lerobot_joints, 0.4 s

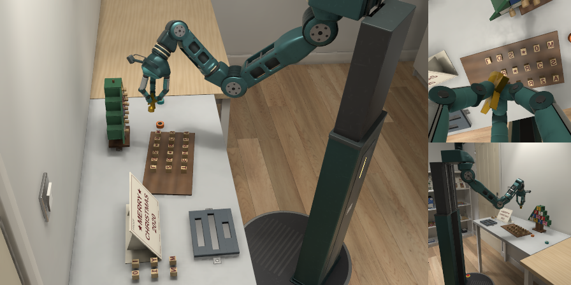R joints -27 40 98 38 -99 149, 495 314 274, 1 17 -99, -20 -96 -17, 2, tips 0 -15 151, 5 3 152, -5 3 151. Torso joints 703. Base. Camera -426 1322 1228, 42 -64 -64, -81 -58 4
{"j1.pos": -27.5, "j2.pos": 40.0, "j3.pos": 97.8, "j4.pos": 37.7, "j5.pos": -99.3, "j6.pos": 149.1, "grip.pos": 1, "thumb_x.pos": 0.0, "thumb_y.pos": -15.5, "thumb_z.pos": 150.8, "index_x.pos": 5.0, "index_y.pos": 2.9, "index_z.pos": 151.8, "middle_x.pos": -5.4, "middle_y.pos": 3.1, "middle_z.pos": 151.2, "t1.pos": 703.1, "forward.pos": 0.0, "left.pos": 0.0, "turn_left.pos": 0.0}

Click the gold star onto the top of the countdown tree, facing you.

{"j1.pos": -25.0, "j2.pos": 54.6, "j3.pos": 78.5, "j4.pos": 25.5, "j5.pos": -89.0, "j6.pos": 157.1, "grip.pos": 20, "thumb_x.pos": 0.0, "thumb_y.pos": 9.1, "thumb_z.pos": 135.6, "index_x.pos": -27.3, "index_y.pos": -15.7, "index_z.pos": 121.2, "middle_x.pos": 24.9, "middle_y.pos": -14.5, "middle_z.pos": 122.0, "t1.pos": 703.2, "forward.pos": 0.0, "left.pos": 0.0, "turn_left.pos": 0.0}
